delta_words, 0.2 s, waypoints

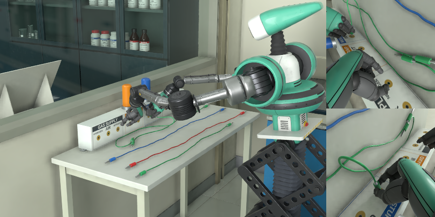R -51 736 2319, -44 69 57, -48 35 -80, 0, tips 15 37 124, 16 59 126, 7 45 63, -10 43 56, -22 42 51. L -178 713 2112, -68 72 14, -52 -34 -78, 15, tips 15 -26 124, 15 -68 125, 6 -43 74, -10 -41 66, -21 -39 60. Base. Camera 1574, 0 29 96, 100 0 0

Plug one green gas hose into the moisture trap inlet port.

R right 15 down 5 near 10 tipnear 1 cw 3 tipright 1 open 1t501499500i501501500m500500500r500500500l500500500 L right 0 close 1t500500500i500500500m500500499r500500499l501500499 B500500500
